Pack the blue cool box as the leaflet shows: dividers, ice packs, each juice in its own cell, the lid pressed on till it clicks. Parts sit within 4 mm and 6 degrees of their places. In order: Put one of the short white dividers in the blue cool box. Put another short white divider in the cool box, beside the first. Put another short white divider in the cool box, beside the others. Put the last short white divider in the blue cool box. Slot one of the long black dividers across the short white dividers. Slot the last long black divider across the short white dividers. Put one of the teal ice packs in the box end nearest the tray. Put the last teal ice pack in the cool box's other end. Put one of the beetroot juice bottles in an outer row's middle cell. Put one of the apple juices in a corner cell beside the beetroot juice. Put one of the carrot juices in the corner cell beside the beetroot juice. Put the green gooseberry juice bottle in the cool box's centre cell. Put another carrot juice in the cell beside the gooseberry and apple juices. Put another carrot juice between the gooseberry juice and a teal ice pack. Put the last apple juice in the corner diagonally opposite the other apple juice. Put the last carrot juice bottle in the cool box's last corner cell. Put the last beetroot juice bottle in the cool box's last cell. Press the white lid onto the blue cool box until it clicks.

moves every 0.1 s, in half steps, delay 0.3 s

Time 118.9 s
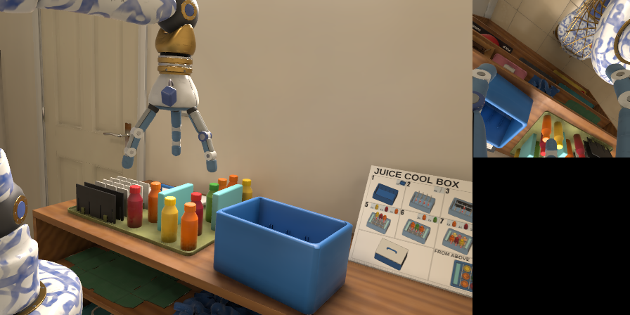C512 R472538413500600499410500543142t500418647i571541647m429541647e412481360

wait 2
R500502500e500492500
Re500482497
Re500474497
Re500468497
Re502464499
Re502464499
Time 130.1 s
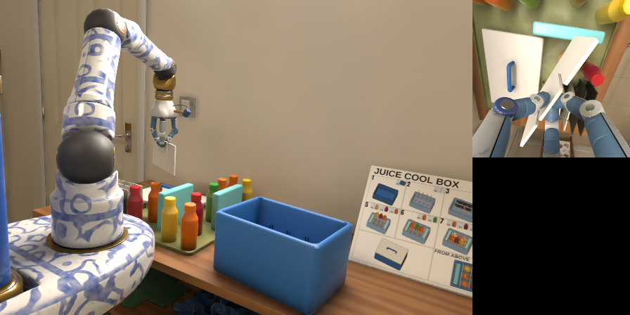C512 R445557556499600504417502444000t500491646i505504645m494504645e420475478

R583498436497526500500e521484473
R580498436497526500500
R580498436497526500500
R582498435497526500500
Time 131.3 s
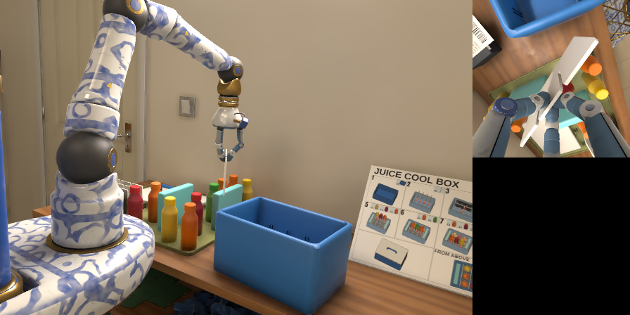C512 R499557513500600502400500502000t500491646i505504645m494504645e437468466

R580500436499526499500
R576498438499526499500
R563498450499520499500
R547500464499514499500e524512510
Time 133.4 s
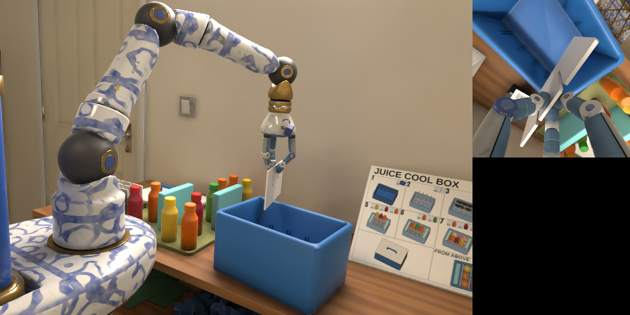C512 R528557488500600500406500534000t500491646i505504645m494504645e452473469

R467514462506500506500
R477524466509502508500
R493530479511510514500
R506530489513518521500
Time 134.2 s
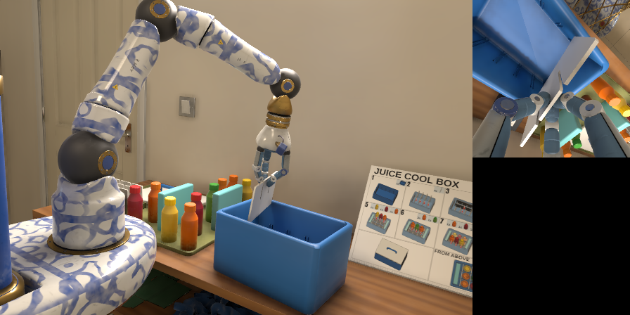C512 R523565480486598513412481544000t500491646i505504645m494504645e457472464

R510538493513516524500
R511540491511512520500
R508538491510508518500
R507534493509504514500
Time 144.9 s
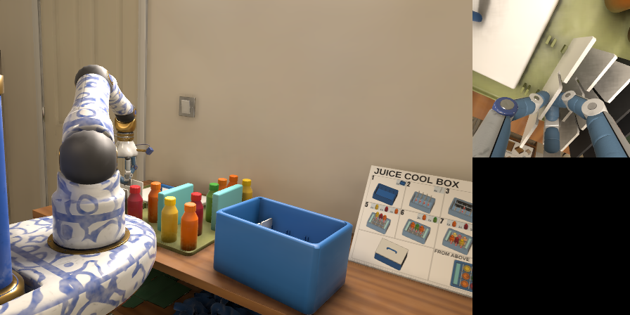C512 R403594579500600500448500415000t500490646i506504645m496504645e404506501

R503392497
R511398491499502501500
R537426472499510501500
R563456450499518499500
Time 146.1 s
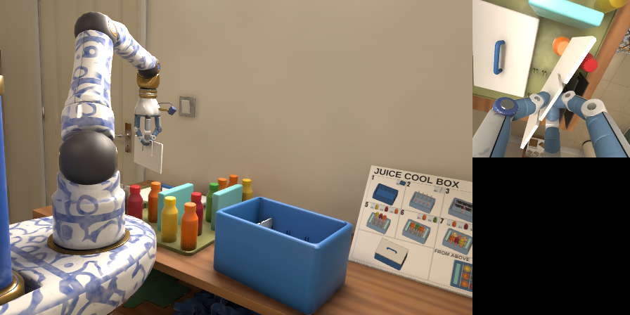C512 R432557556500600501426500433000t500491646i506504645m496504645e416475477

R586498433499524499500
R587500435499526499500
R586500433499524499500
R586498433499524499500
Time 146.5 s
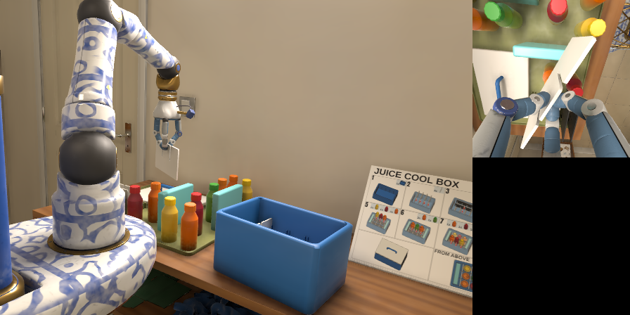C512 R450557541499600501415500448000t500491646i506504645m496504645e421469468

R585498435499524499500
R585498435497524500500e518494487
R585498435497524500500e517498491
R585500435499524499500e521498493
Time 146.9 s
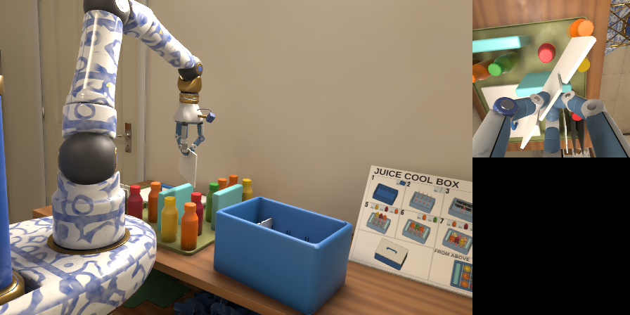C512 R470557526500600501406500465000t500491646i506504645m496504645e428466462

R586500433499524499500e523500497
R586498433499524499500e524502501
R585498435499524499500e527504507
R585498435499526499500e530508513
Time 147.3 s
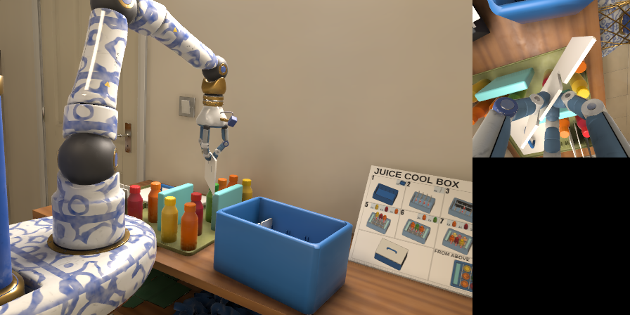C512 R488557511499600500401499483000t500491646i506504645m496504645e433465460

R586500433499526499500e533512515
R586500433500524497500e538514518
R585498435500524497500
R583498433500524500500
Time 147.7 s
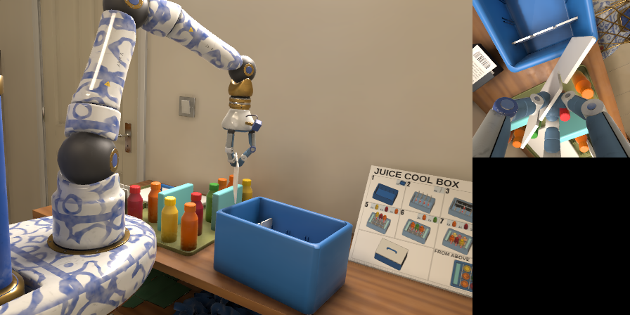C512 R507557496499600500400499503000t500491646i506504645m496504645e440467463

R583500433500524500500
R583500436499522499500e555526515
R566500447500518497500e547526513
R548500463500514497500e535518504
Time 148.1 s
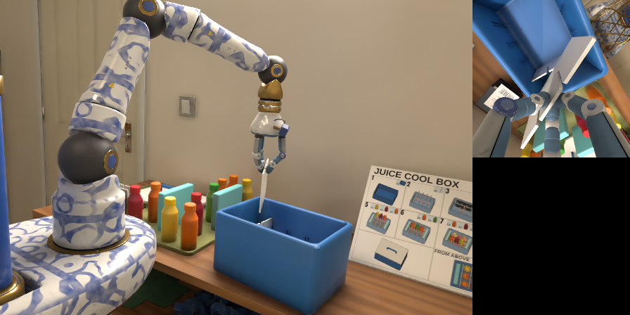C512 R526556481499600500402499522000t500491646i506504645m496504645e452471466

R525498480
hold
hold
R499498499500502500500
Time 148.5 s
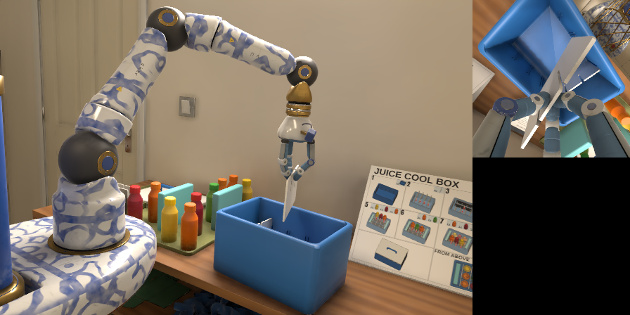C512 R539557471500600500406500534000t500491646i506504645m496504645e460476468

hold
R500500500
R497500503
R477502511499500499500
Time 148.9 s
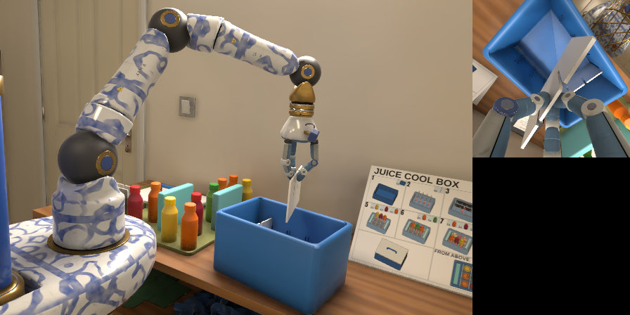C512 R539556471500600500406500535000t500491646i506504645m496504645e460476468

R458502520
R445502527497502500500
R442506527497502500500e453484499
R451516524496502496500
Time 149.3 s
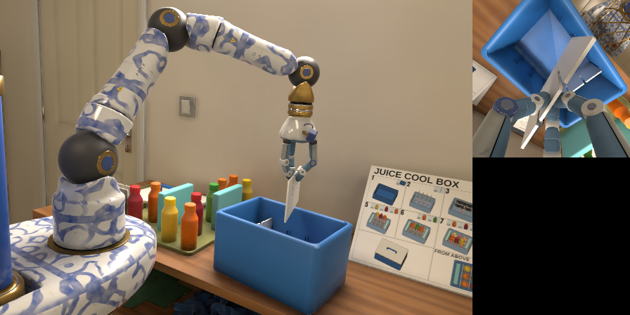C512 R536557472500600499406501535000t500491646i506504645m496504645e456473467

R463526520491506492500
R477530514487512484500
R487532510486518480500
R490530507486522477500
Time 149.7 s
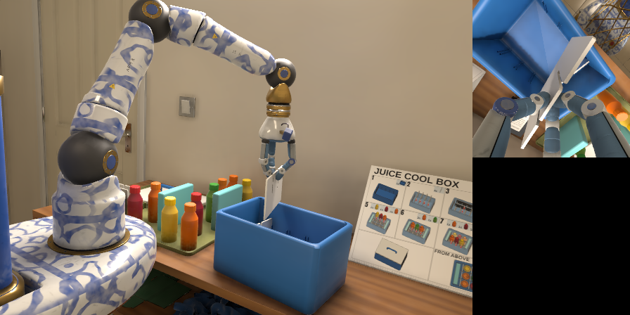C512 R525560478503600496407504536000t500491646i506504645m496504645e446471468

R493528507487524476500
R492530509487522476500e456528552
R490532507487520476500
R492536509489516477500
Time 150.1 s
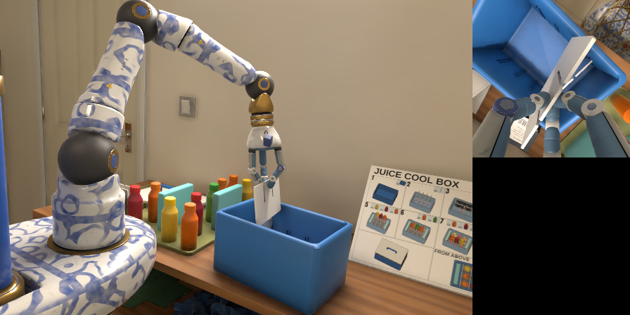C512 R522567480517597484415523548000t500491646i506504645m496504645e438473475

R493540507490510479500
R492538506490506482500
R492532506491504486500
R496520504496502493500
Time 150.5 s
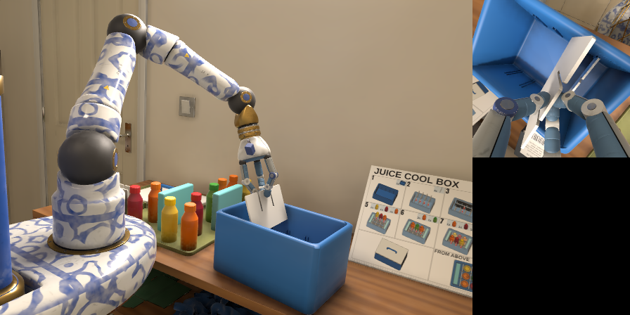C512 R521574481531591472428541556000t500491646i506504645m496504645e429481486

hold
hold
hold
R499504499499502499500
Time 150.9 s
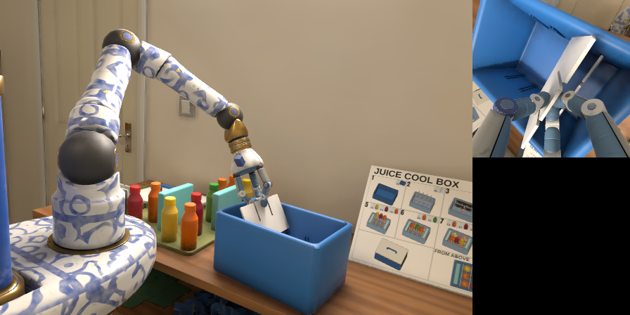C512 R520580482538587467434550556000t500491646i506504645m496504645e426486491

R497510500
R499510501
R499506501
R497502503
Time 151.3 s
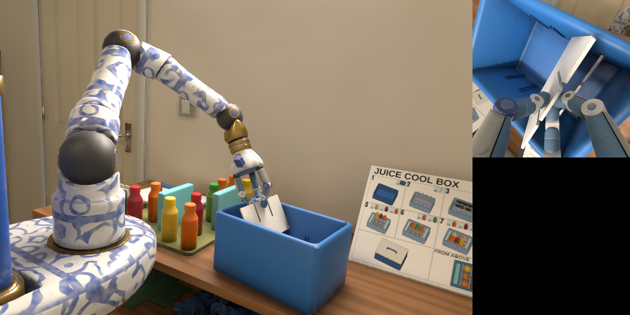C512 R520581482538586466434551556000t500491646i506504645m496504645e425487492

R494502503
R500498500506500506500
R507494493513500516500e537474474
R518492484518500524500e562462460
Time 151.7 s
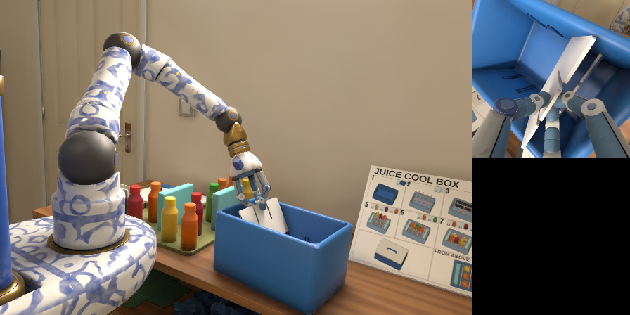C512 R519582482538586466434551556000t500491646i506504645m496504645e425488493

R524492479523500528500
R527492476524500530500
R530494476524500530500
R530498476526500531500
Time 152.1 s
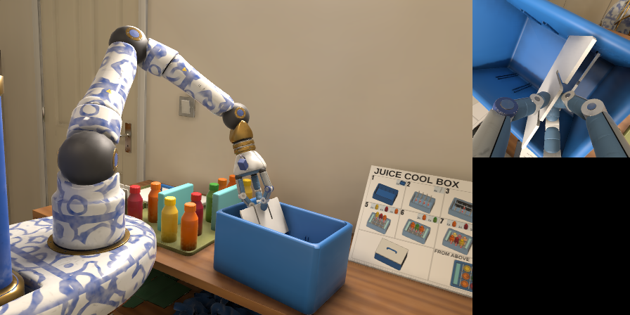C512 R521581481526593476429536561000t500491645i506504645m496504645e437480484

R528500477526500528500
R518498484516498516500
R506498494506498506500
hold
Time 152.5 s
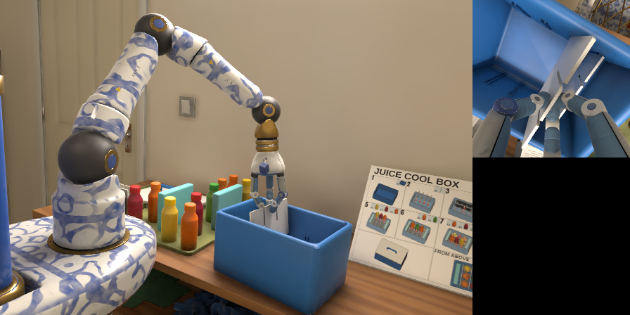C512 R527581476504600494424507565000t500491645i506504645m496504645e456478474

hold
R501520499
R500542500e514520520
R500556500
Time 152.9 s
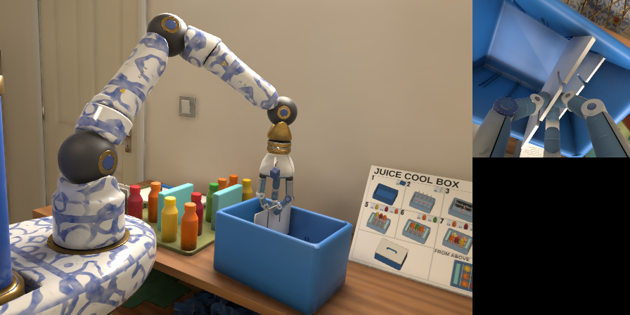C512 R528581475499600498423500564000t500491645i506504645m496504645e458478473

R500558500499500501500
R500546500
R499534501
R497524500
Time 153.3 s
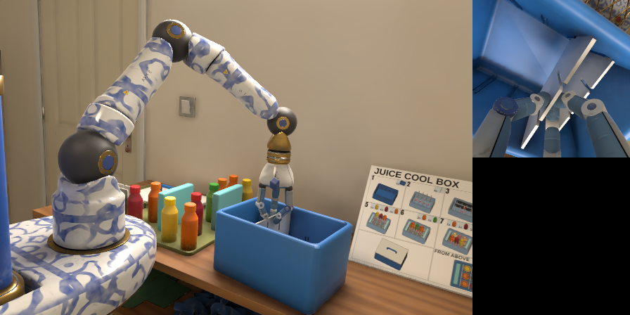C512 R528590475499600498423500564000t500491645i506504645m496504645e462483477

R500516500t500519488i478486482m523485481
Rt500507497i492495495m508495495
Rt500499500i500501500m499500500
R500500500t500499500i501501500m499501500
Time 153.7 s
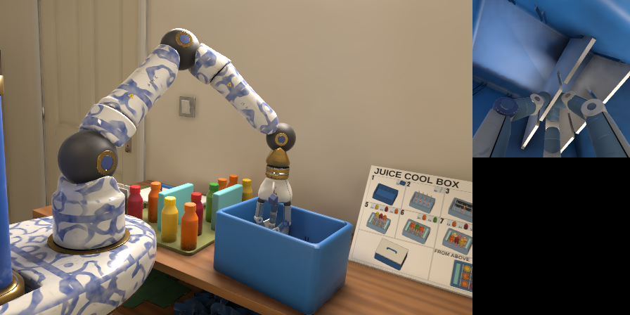C512 R528598475498600498423500564000t500491646i506504645m496504645e465485479

Rt500499499m499500499
Rt500499499i501500499m499500499
Rt500495500i505502500m494503500
Rt500492501i507503501m492504501
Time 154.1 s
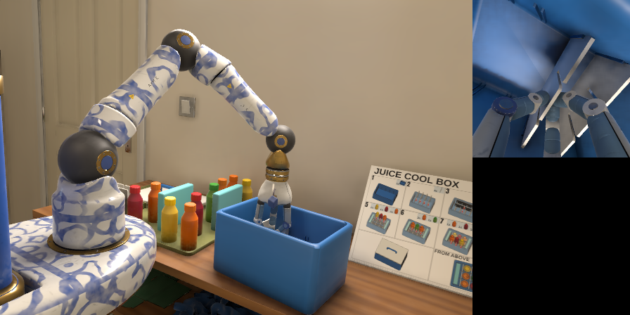C512 R528598475498600498423500564004t500488646i508506645m494506646e465485479

Rt500494500i507503501m492503501
Rt500498500
Rm497500500
hold
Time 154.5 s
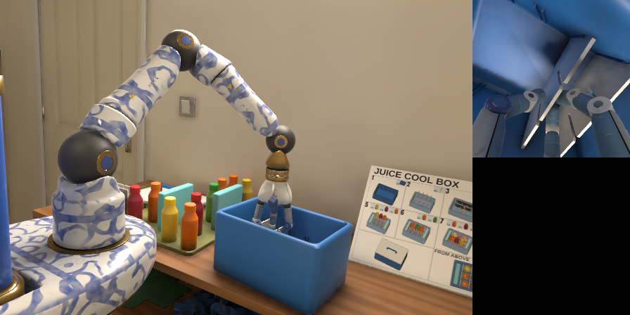C512 R528598475498600498423500564018t500481646i514508646m487509646e465485479

R500498500
hold
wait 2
R500478500
R500452500
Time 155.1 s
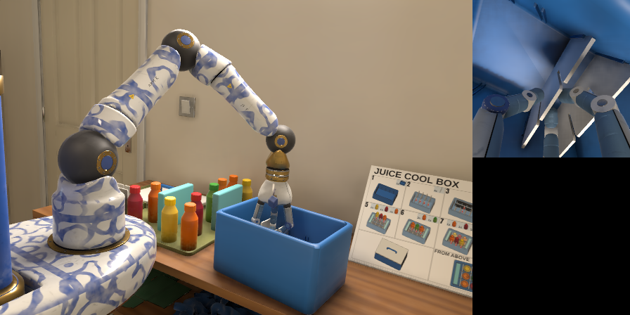C512 R528598475498600498423500564021t500481646i516509646m484509646e465485478

R500426500e470472485
R494412503e463468480
R470428521501490501500e452464480
R442454541501478501500
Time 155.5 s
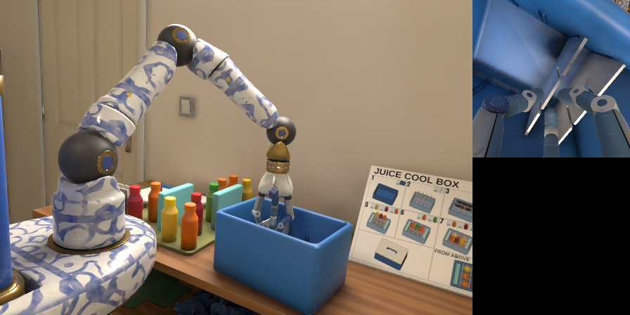C512 R528588475499600498423500564021t500481646i516509646m484509646e461481476

R424478557499472501500
R415492563499468501500
R414498564501466501500
R411500564501466501500e452484489
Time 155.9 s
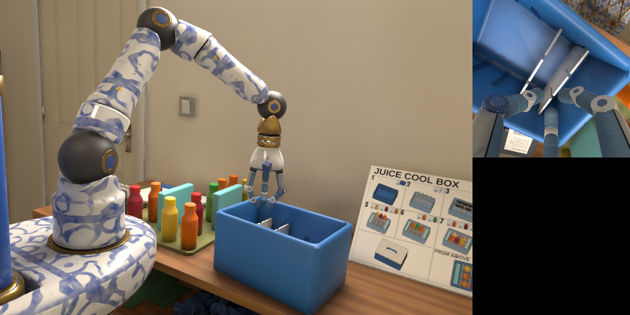C512 R517577484499600499415500553021t500481646i516509646m484509646e449473471

R411500564500466503500e453490493
R411498567500468503500e460492492
R413498565501468501500e463492492
R411498564501466501500
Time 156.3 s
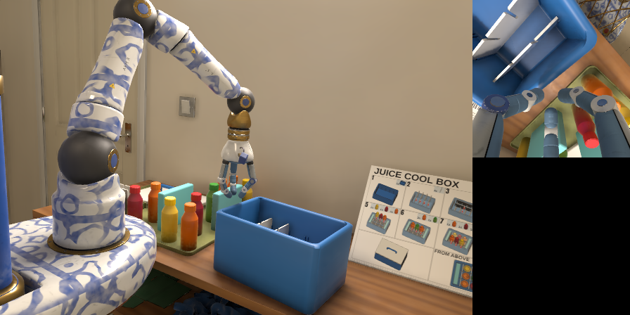C512 R498577498499600498404500529021t500481646i516509646m484509646e437469468

R411500564501466501500
R414500564501468501500
R414498564501468501500
R411498564501466501500e468508513
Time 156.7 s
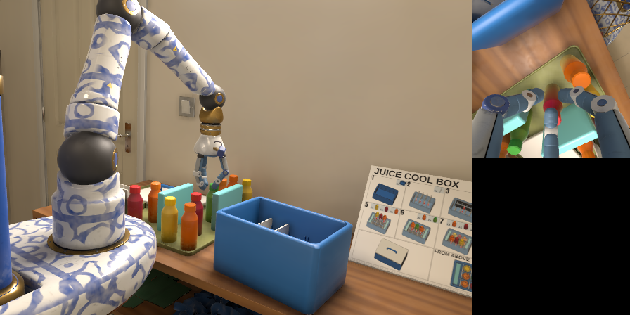C512 R478577513499600499400500503021t500481646i516509646m484509646e430468467

R411500564501466501500
R411500564501466501500
R414498564501468501500
R413500563501468501500
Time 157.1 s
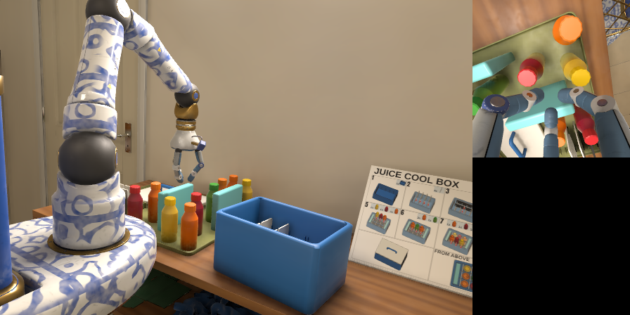C512 R459577527500600499403499478021t500481646i516509646m484509646e423470470

R411500564501466501500e468520527
R411498564501466501500
R413500565503468500500
R414500564503468500500
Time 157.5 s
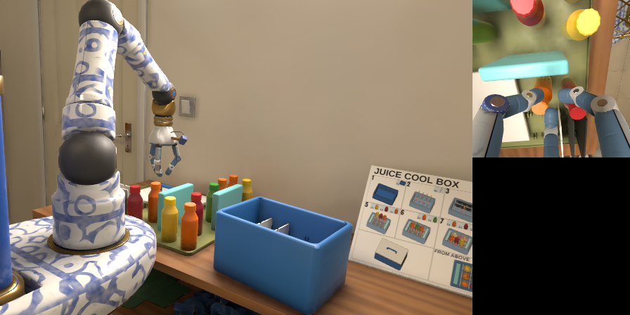C512 R439576542500600499411499453021t500481646i516509646m484509646e417474475

R413500563501466501500
R413500563501466501500e470540535
R414498564501468501500e468546538
R415498563501468501500e475550540
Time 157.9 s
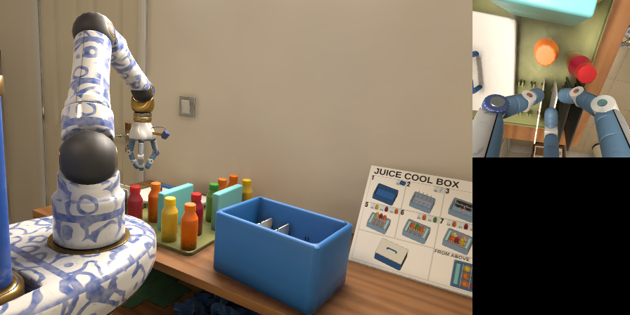C512 R420576556500600499426499432021t500481646i516509646m484509646e411481483

R431500550501474501500e482544533
R452500537503482500500
R475500520503490500500
R493500507501496501500
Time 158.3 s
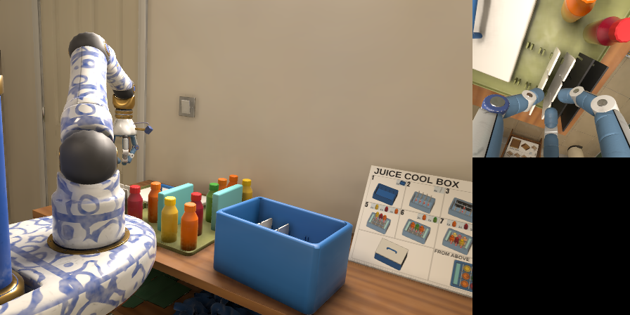C512 R402576570501600499444499417021t500481646i516509646m484509646e404492492

hold
hold
R501524499
R500550497
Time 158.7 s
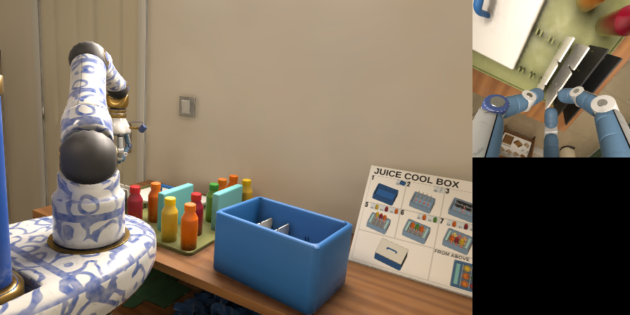C512 R398576572500600499448500414021t500481646i516509646m484509646e404494494

R499568499
R500572497
R501562499
R501550499t500502500i499499500m501500500
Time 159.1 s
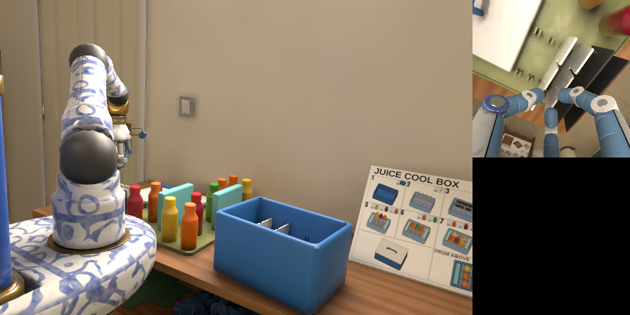C512 R398586572500600499448500414021t500481646i516509646m484509646e403497495

R500542500t500503499i496498498m505497498e493518507
R500538500t500501500i500500501m501499500e492518506
R501522501t500504501i498499501m503498501
R503506503t500503501i498499501m502499501
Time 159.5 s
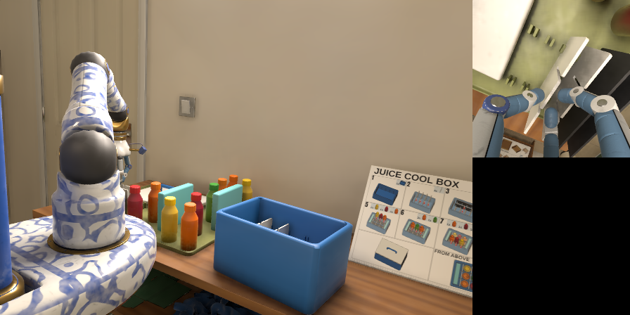C512 R398598572500600499448500415018t500483646i515509646m485509646e402502498

Rt500504500i496498500m504498500
Rt500505500i496497500m505498500
Rt500505500i496498500m504498500
Rt500503500i496497500m504497500
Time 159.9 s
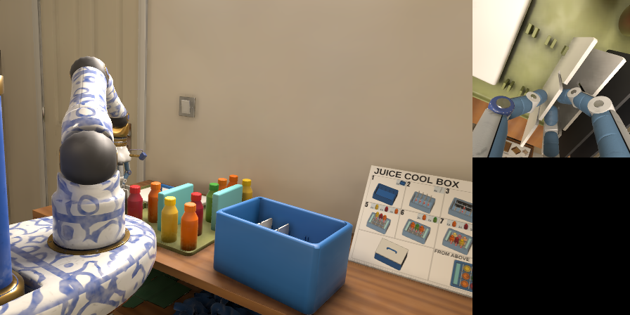C512 R398601572500600500448500415012t500486647i512507646m488507647e402503499

Rt500499500i500500499m505496500
Rt500499499i501500499m505496499
R501496499t500509495i491494495m508494494
R501478499t500520490i479487486m520488484
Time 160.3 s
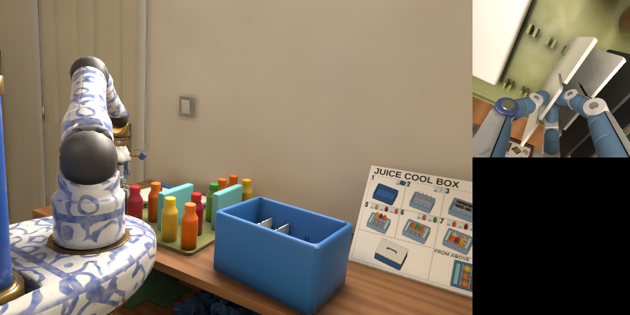C512 R398601572500600500448500415006t500488648i509506647m492506648e402503499

R500454500t500528483i470483476m529483473
R500432500t500528482i471483475m530481472
R500416500t500526482i472482474m529481472
R500404500
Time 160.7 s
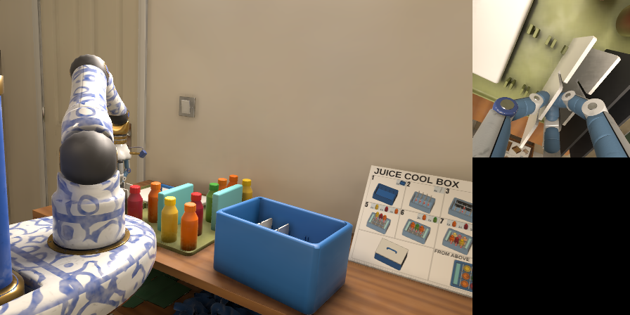C512 R399596572500600500448500415000t500491646i506505645m495505646e402501497

R500396500e504472479
R503394497e504474482
R508400491500502500500e510472482
R534422474500510500500
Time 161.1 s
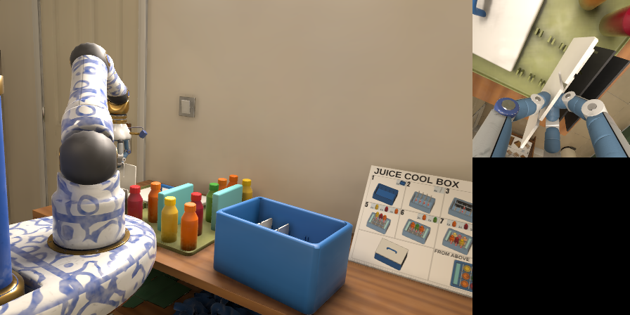C512 R399575572500600500448500415000t500491646i505505645m495505646e404493493

R559450455499518501500
R576476443499522501500
R586492439499524499500
R589498436499524499500
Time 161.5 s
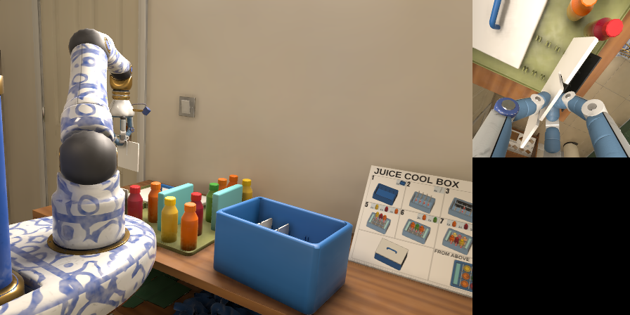C512 R406558567500600501442500419000t500491646i505505645m495505646e408484485

R586498436497524500500e524462453
R586498436497524500500e521468456
R585500437499524499500
R587500437499526499500
